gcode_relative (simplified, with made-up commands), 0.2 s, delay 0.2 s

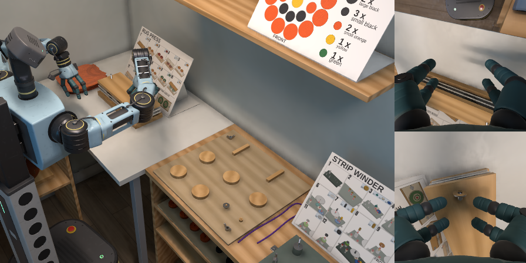R 550 -41 114, 0 0 -100, -93 36 0, 34, tips 19 -25 110, 19 25 109, -19 25 110, -19 -25 110. L 340 164 161, 3 -31 -95, 1 95 -31, 77, tips 19 47 131, 19 -47 131, -19 -47 131, -19 48 131. Base. Camera -531 -1308 1257, 59 51 -63, 66 -75 1

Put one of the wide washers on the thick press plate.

T1 G91 G1 X0.7 Y1.3 Z-11.4 A0.1 B-0.2 C0.1 S33.7
T2 G91 G1 X0.0 Y0.0 Z0.0 A0.0 B0.0 C0.0 S77.6
